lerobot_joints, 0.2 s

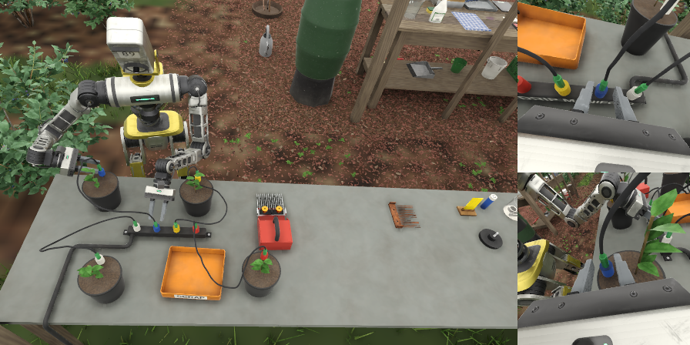R joints -7 46 22 120 116 -91 -59, 315 -228 187, 6 91 -41, 100 -7 -1, 36. L joints 25 0 -35 101 -1 -71 19, 545 -11 96, 75 -28 -60, -35 -94 0, 36. Torso joints 418. Base. Camera 1342 114 1295, -61 22 -76, 24 97 9
{"right_j1.pos": -7.3, "right_j2.pos": 45.9, "right_j3.pos": 21.6, "right_j4.pos": 120.0, "right_j5.pos": 115.9, "right_j6.pos": -90.9, "right_j7.pos": -58.9, "right_grip.pos": 33, "left_j1.pos": 25.0, "left_j2.pos": -0.1, "left_j3.pos": -34.7, "left_j4.pos": 101.1, "left_j5.pos": -0.8, "left_j6.pos": -70.7, "left_j7.pos": 18.7, "left_grip.pos": 33, "t1.pos": 418.2, "forward.pos": 0.0, "left.pos": 0.0, "turn_left.pos": 0.0}

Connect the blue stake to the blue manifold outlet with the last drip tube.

{"right_j1.pos": -10.7, "right_j2.pos": 46.7, "right_j3.pos": 28.5, "right_j4.pos": 118.7, "right_j5.pos": 119.6, "right_j6.pos": -95.0, "right_j7.pos": -60.2, "right_grip.pos": 33, "left_j1.pos": 24.2, "left_j2.pos": 0.3, "left_j3.pos": -34.8, "left_j4.pos": 109.0, "left_j5.pos": -1.0, "left_j6.pos": -77.7, "left_j7.pos": 18.6, "left_grip.pos": 33, "t1.pos": 418.3, "forward.pos": 0.0, "left.pos": 0.0, "turn_left.pos": 0.0}
